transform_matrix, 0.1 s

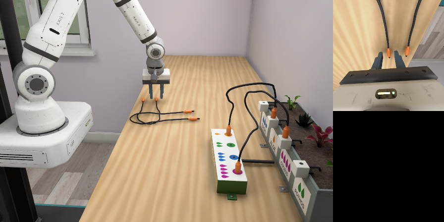R 413 309 29, -3 27 -96, -99 -12 0, 32. Base. Camera 544 -823 464, -7 91 -41, 100 8 0
matrix: 0.113 -0.993 -0.029 0.413 -0.955 -0.117 0.271 0.309 -0.273 -0.003 -0.962 0.029; gripper: 0.032
base: 0.000 0.000 0.000

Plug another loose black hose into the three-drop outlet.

matrix: 0.111 -0.993 -0.029 0.413 -0.955 -0.115 0.272 0.311 -0.274 -0.003 -0.962 0.025
